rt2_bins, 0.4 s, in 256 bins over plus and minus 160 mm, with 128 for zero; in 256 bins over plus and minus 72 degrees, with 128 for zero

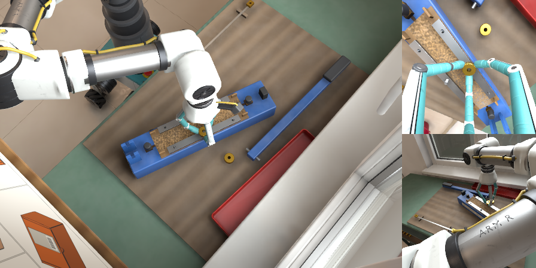R 551 -282 93, 0 0 -100, -8 -100 0, 21, tips 0 -16 198, 14 9 199, -15 9 199. Base. Camera 818 -594 1136, -24 27 -93, 82 57 -5

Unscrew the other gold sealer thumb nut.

0 127 128 128 128 128 213 246 128 128 128 128 127 128 128 128 128 128 128 128
